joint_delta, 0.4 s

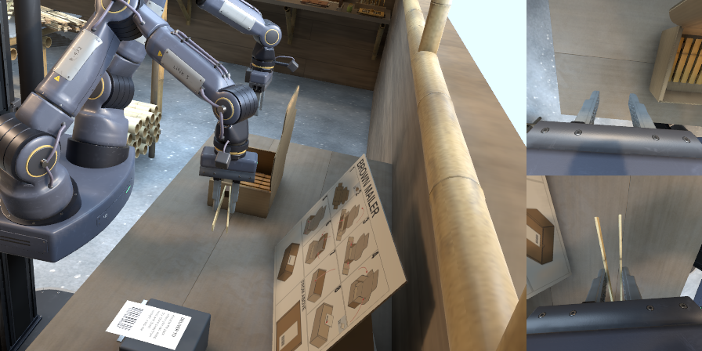R joints -64 60 -81 98 41 68 61, 459 -128 126, 1 -1 -100, -99 -11 -1, 23. L joints -15 24 -49 90 0 64 -32, 440 412 154, 1 0 -100, -6 -100 0, 45. Torso joints 441. Base. Camera 605 -1067 691, -7 89 -45, 98 15 13

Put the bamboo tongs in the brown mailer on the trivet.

R409563515465546543681490 L500500500499500501500500 B500500500
